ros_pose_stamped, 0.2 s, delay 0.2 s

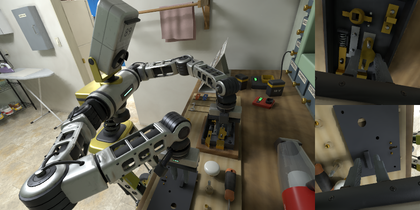R 400 -266 67, 0 0 -100, -100 8 0, 26. L 528 -17 58, 0 0 -100, 99 -11 0, 29. Base. Camera 491 -573 539, -33 79 -52, 94 31 -14
right_pose: {position: {x: 0.4003, y: -0.2661, z: 0.0667}, orientation: {x: 0.678, y: -0.735, z: 0.000, w: 0.000}}
right_gripper: {position: 0.0258}
left_pose: {position: {x: 0.5283, y: -0.0171, z: 0.0578}, orientation: {x: 0.743, y: 0.669, z: 0.001, w: 0.001}}
left_gripper: {position: 0.0290}
base: {forward: 0.0000, left: 0.0000, turn_left: 0.000}

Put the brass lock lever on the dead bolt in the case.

left_pose: {position: {x: 0.5284, y: -0.0171, z: 0.0560}, orientation: {x: 0.743, y: 0.669, z: 0.001, w: 0.001}}
left_gripper: {position: 0.0440}
